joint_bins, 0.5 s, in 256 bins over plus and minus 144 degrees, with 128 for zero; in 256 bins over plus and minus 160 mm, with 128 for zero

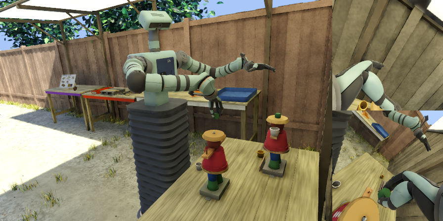R joints 61 62 -65 101 119 -60 -20, 449 -155 391, 1 0 -100, 20 98 0, 21, tips 13 22 104, 18 55 105, 3 56 105. L joints 32 55 -18 101 77 -36 87, 575 222 553, 33 -91 -26, -94 -34 0, 81, tips 13 28 93, 17 -106 96, 3 -106 94. Torso joints 432. Base. Camera 846 -1110 728, -56 78 -28, 82 56 -8

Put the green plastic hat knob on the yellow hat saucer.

123 128 129 123 131 127 118 20 128 128 128 128 128 128 128 128 128 128 128 128 128 128 128 128 255 128 128 128 128 128 128 128 128 128 128 128 128 128
